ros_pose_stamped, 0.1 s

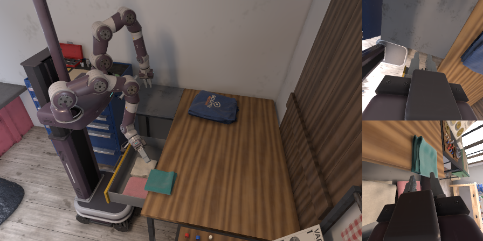R 411 -131 863, 68 -54 -50, 11 -60 80, 38. L 259 418 1011, 8 14 -99, 98 16 10, 20. Base. Camera 726 -943 1865, -12 76 -64, 98 19 3
right_pose: {position: {x: 0.4106, y: -0.1311, z: 0.8628}, orientation: {x: 0.839, y: 0.210, z: 0.305, w: 0.398}}
right_gripper: {position: 0.0378}
left_pose: {position: {x: 0.2591, y: 0.4178, z: 1.0109}, orientation: {x: -0.642, y: -0.762, z: -0.079, w: 0.016}}
left_gripper: {position: 0.0198}
base: {forward: 0.0000, left: 0.0000, turn_left: 0.000}

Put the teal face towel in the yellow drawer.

right_pose: {position: {x: 0.3998, y: -0.1450, z: 0.8580}, orientation: {x: 0.804, y: 0.276, z: 0.332, w: 0.409}}
right_gripper: {position: 0.0418}
left_pose: {position: {x: 0.2591, y: 0.4180, z: 1.0109}, orientation: {x: -0.642, y: -0.762, z: -0.079, w: 0.017}}
base: {forward: -0.0001, left: -0.0001, turn_left: 0.000}
